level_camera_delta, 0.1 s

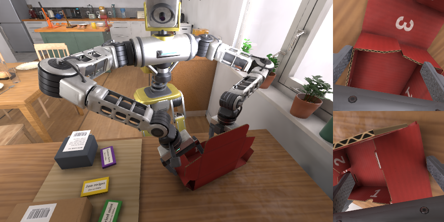R 81 465 326, 48 88 1, -82 45 -34, 110. L 238 498 435, 2 99 -14, 52 -13 -84, 104. Base. Camera 564, 0 59 81, 100 -1 0

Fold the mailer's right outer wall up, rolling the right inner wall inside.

R505502499501500496499 L499514505506500503499 B500500500
